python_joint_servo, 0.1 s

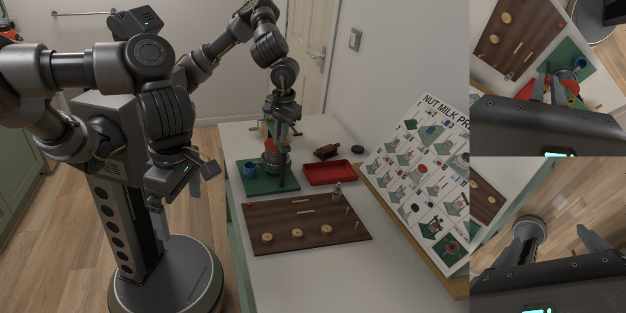R joints -17 142 34 108 -76 48 139, 423 -387 344, 0 0 -100, 0 -100 0, 110. L joints 133 11 -117 100 -65 38 -121, 498 102 249, 0 0 -100, -88 48 0, 14. Torso joints 642. Base. Camera 686 -755 768, -31 77 -56, 93 36 -2
right.servo_j([-0.293, 2.485, 0.594, 1.893, -1.332, 0.844, 2.422])
right.gripper.move(0.110)
left.servo_j([2.323, 0.199, -2.039, 1.751, -1.136, 0.667, -2.115])
left.gripper.move(0.014)
torso.move(0.642)
base.move(0.000, 0.000, 0.000)

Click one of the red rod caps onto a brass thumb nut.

right.servo_j([-0.293, 2.484, 0.592, 1.892, -1.332, 0.843, 2.419])
left.servo_j([2.358, 0.258, -2.097, 1.759, -1.136, 0.685, -2.181])
left.gripper.move(0.000)
